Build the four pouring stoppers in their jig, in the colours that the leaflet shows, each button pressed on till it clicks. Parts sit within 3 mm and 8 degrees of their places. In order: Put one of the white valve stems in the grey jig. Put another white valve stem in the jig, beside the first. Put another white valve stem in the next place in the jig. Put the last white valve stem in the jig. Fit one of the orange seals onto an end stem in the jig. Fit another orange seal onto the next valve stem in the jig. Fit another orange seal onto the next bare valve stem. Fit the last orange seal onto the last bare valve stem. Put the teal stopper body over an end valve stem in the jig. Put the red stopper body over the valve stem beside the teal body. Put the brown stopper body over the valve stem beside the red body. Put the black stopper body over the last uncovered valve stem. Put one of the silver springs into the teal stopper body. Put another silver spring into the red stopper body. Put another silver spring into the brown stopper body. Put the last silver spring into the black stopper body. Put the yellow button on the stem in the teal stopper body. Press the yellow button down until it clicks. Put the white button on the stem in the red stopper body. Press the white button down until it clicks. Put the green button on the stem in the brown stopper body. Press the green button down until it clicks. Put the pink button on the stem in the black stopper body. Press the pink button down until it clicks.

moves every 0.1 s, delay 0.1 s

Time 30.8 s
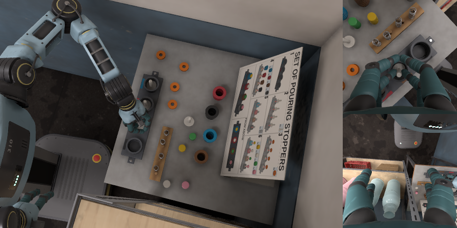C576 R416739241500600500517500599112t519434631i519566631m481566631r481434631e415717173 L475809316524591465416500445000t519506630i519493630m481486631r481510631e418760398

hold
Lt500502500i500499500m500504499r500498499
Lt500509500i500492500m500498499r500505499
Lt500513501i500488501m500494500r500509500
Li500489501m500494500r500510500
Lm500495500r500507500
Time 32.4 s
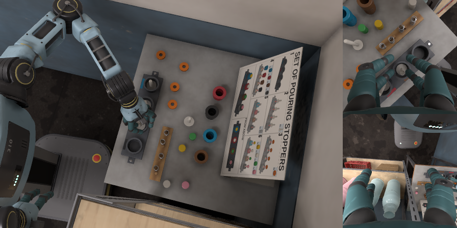C576 R416739241500600500517500599112t519434631i519566631m481566631r481434631e415717173 L481800317523591465416500445023t519520631i519480632m481480631r481520631e423761395

L563497507
L565502507
L564505507
L560508507
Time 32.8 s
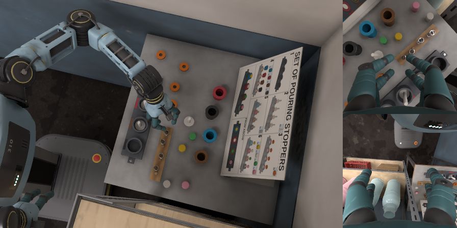C576 R417739241500600500517500599112t519434631i519566631m481566631r481434631e415717173 L503799319522591464416499445023t519520631i519480632m481480631r481520631e434765384

L547510505
L533511504
L517510502
L507508501
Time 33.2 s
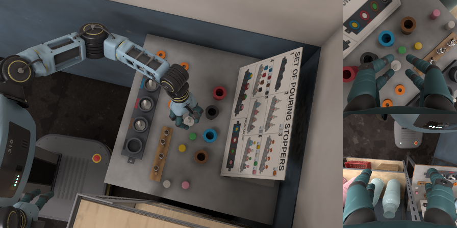C576 R417739241500600500517500599112t519434631i519566631m481566631r481434631e415717173 L519802320522591464416499446023t519520631i519480632m481480631r481520631e441766376

L501505500
hold
hold
hold
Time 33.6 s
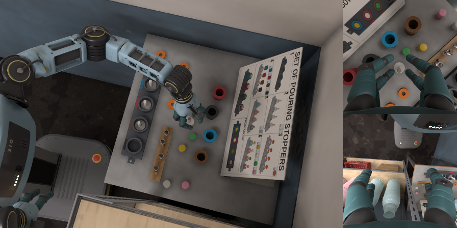C576 R416739241500600500517500599112t519434631i519566631m481566631r481434631e415717173 L520804321523591465416500445023t519520631i519480632m481480631r481520631e441766376

hold
hold
L499509501
L499518501
L500521501
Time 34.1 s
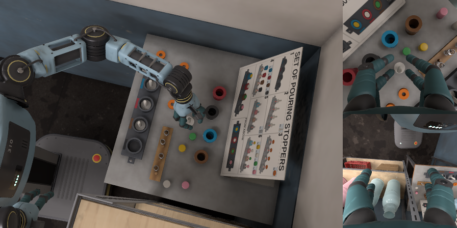C576 R416739241500600500517500599112t519434631i519566631m481566631r481434631e415717173 L520807321523591465416500445023t519520631i519480632m481480631r481520631e440767376

L500517500e498509495
L499510500
hold
L499501500
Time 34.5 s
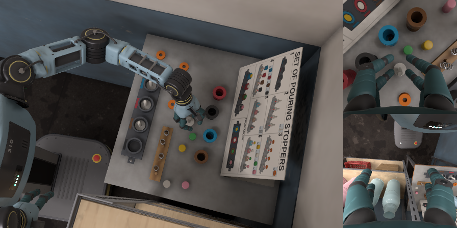C576 R417739241500600500517500599112t519434631i519566631m481566631r481434631e415717173 L520812321523591465416500445023t519520631i519480632m481480631r481520631e440770375

hold
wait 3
Lt500494500i500506500m500505500r500495500
L499500500
Lt500494500i500506500m500506500r500495500
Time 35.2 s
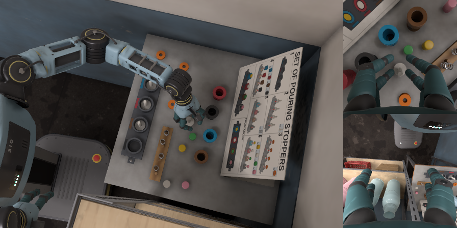C576 R416739241500600500517500599112t519434631i519566631m481566631r481434631e415717173 L521812321523591465416500445018t519517631i519483632m481482631r481518631e440770375

Lt500494500i500506500m500506500r500495500
Lt500494500i500506500m500505500r500495500
L498498499t500494500i500506500m500506500r500495500
L496488498t500494500i500506500m500501500r500499500
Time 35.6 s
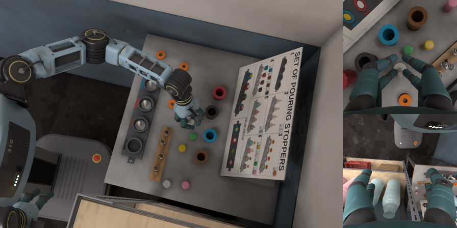C576 R416739241500600500517500599112t519434631i519566631m481566631r481434631e415717173 L521812321523591465416500445004t519510632i519490632m481487632r481513631e440770375

L492478497500501500500t500498499i500503499m500503499r500497499
L481470491500502500500t500497498i500506497m500508497r500492497
L467469484500503500500
L454475477500504500500i500505497m500508497r500492497
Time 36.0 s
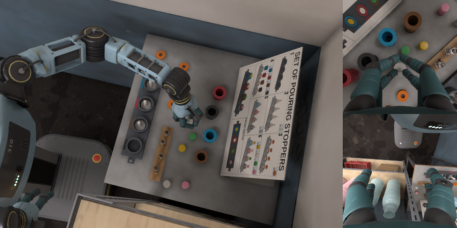C576 R417739241500600500517500599112t519434631i519566631m481566631r481434631e415717173 L517805319523591464416501446000t519507631i519493631m481488632r481513632e438768378

L447483475500505501500t500498499i500503498m500506497r500494497
L443491473500505501500
L442495472499504501500r500494498
L441498472499504501500m500506498
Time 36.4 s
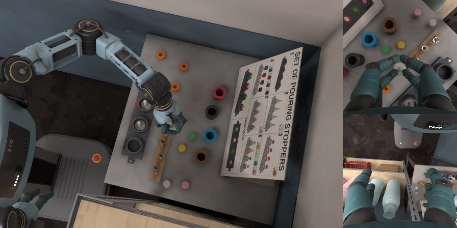C576 R416739241500600500517500599112t519434631i519566631m481566631r481434631e415717173 L499799311522591464413501450000t519506630i519493630m481488631r481513631e433767384

L442499472500504501500
L444501473500504501500
L449502475500504501500
L459504480499504502500
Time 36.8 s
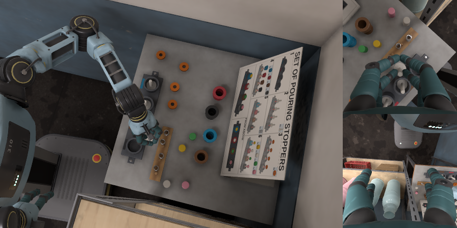C576 R416739241500600500517500599112t519434631i519566631m481566631r481434631e415718173 L480799302521591463411501454000t519506630i519493630m481488631r481513631e430769386

L471506486
L483507492
L492506497500501500500
L497504499
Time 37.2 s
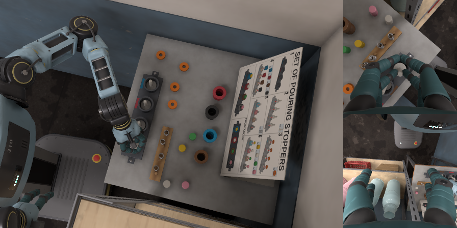C576 R416739241500600500517500599112t519434631i519566631m481566631r481434631e415718173 L470801297519591462410500456000t519506630i519493630m481488631r481513631e429770386

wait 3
L499499500
hold
L499502500
L499507500
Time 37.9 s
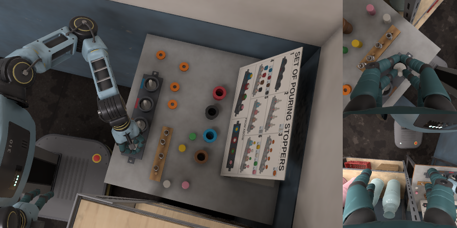C576 R416739241500600500517500599112t519434631i519566631m481566631r481434631e415718173 L470802297519591462410500456000t519506630i519493630m481488631r481513631e429770386

L499512500e496507499
L499514500
L499514500
L499513500
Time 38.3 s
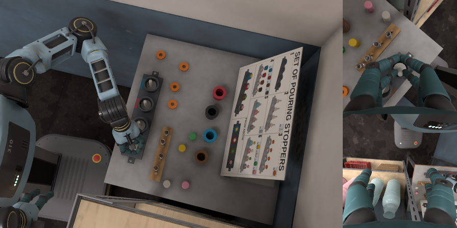C576 R416739241500600500517500599112t519434631i519566631m481566631r481434631e415718173 L470806297519591462410500457000t519506630i519493630m481488631r481513631e427772386

L499510500
L499506500
hold
hold
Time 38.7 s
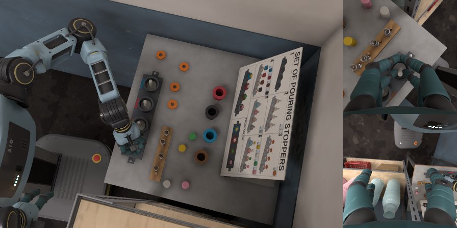C576 R416739241500600500517500599112t519434631i519566631m481566631r481434631e415718173 L470809297519591462410500456000t519506630i519493630m481488631r481513631e427773386

Lt500499499i500503499
Lt500502500i500499500m500502499r500497499
Lt500509500i500492500m500496499r500503499
Lt500512501i500487501m500492500r500507500
Lt500511501m500492500r500507500
hold
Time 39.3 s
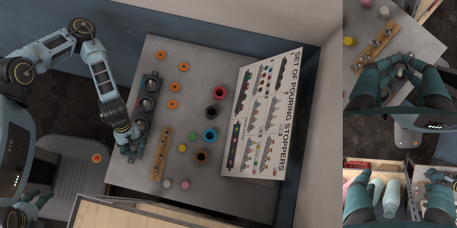C576 R416739241500600500517500599112t519434631i519566631m481566631r481434631e415718173 L470810297519591462410500456015t519516631i519485631m481484631r481516631e427773386

hold
Lm500499500
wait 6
L499490500t500511500i500489500m500489500r500511500
L500479501500499500500
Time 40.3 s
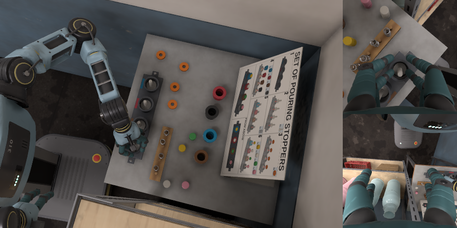C576 R416739241500600500517500599112t519434631i519566631m481566631r481434631e415718173 L470809297519591462410500456028t519522631i519478631m481478631r481522631e427773386

L501465504498494498500
L504457510497488495500
L511460523496483493500
L518468538496481492500
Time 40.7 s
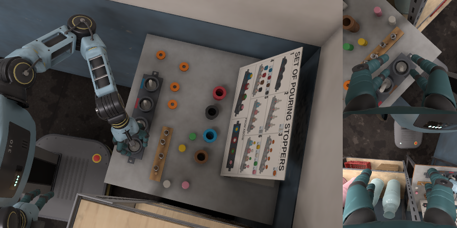C576 R417739241500600500517500599112t519434631i519566631m481566631r481434631e415718173 L472796301527588462416503446045t519531631i519470631m481469631r481531631e427768389

L525484549495480492500
L528498554495480491500
L528508556495479491500
L528512556496479491500
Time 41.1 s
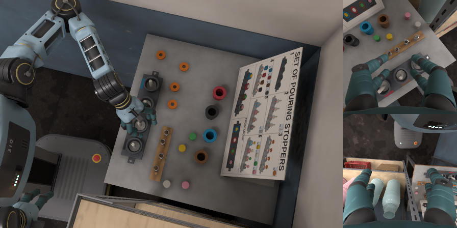C576 R416739241500600500517500599112t519434631i519566631m481566631r481434631e415718173 L482793318544583465432506427045t519531631i519469631m481469631r481531631e416754401

L528514556496479491500
L529514555496479490500
L528515555496479490500
L528515555495480491500
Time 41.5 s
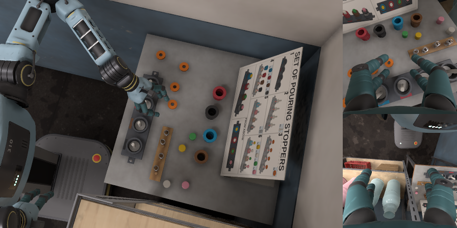C576 R416739241500600500517500599112t519434631i519566631m481566631r481434631e415718173 L493798337561575474453508412045t519531631i519469631m481469631r481531631e409737405

L528515556495479491500
L529515556495479491500
L529516556496479491500
L529516555496479491500
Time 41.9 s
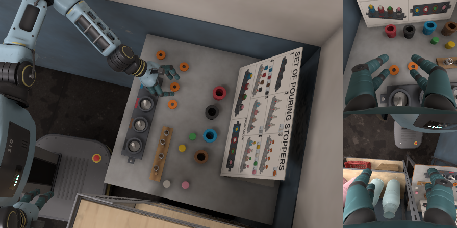C576 R416739241500600500517500599112t519434631i519566631m481566631r481434631e415718173 L504803357573567486476505403046t519531631i519469631m481469631r481531631e408734405

L528517553496479491500
L526517548496480491500
Re500500499 L520515532497485493500e501534498
L512512522498489495500e496537497
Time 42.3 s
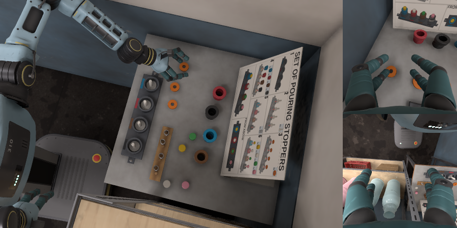C576 R417739241500600500517500599112t519434631i519566631m481566631r481434631e415718173 L514809373580559499498501400046t519531631i519469631m481469631r481531631e409742405

L505511517499492497500e490537497
L502509514500494498500e488532497
L500508507e493526496
L499506502e495518497
